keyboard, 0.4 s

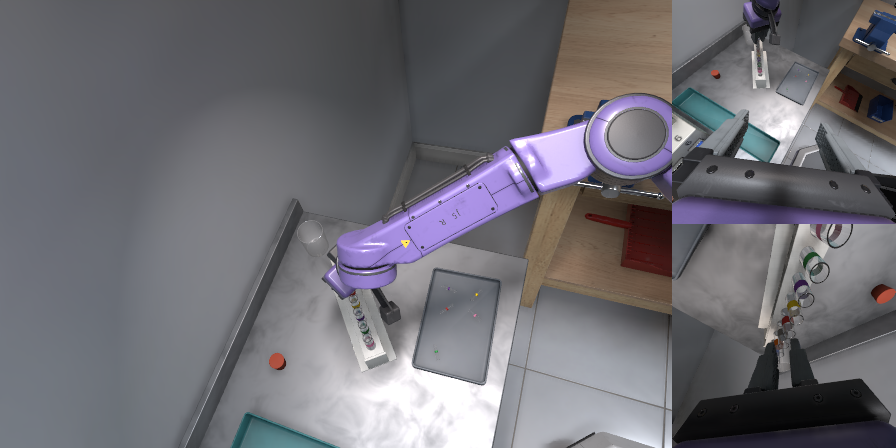R -138 761 359, -30 90 32, -72 1 -69, 20. L 4 623 -4, -4 67 74, 100 2 4, 94. Camera 884, -17 84 51, 98 20 0

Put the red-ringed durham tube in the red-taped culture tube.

R> d4 r8 s1 k1 e2 j1
